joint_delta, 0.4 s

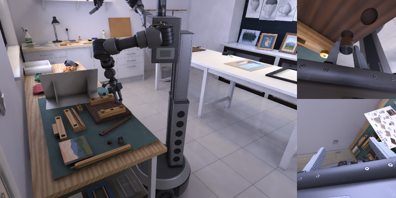R joints 148 61 -113 107 -44 25 -1, 550 -283 721, 60 62 -50, -1 -63 -78, 110. L joints 79 -6 -124 89 -66 7 -30, 351 54 96, -28 20 -94, -58 -81 0, 34. Torso joints 921. Base. Camera 296 1377 736, -11 -89 -43, -99 12 1

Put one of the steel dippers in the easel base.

L488497491483507495489491 B500500500
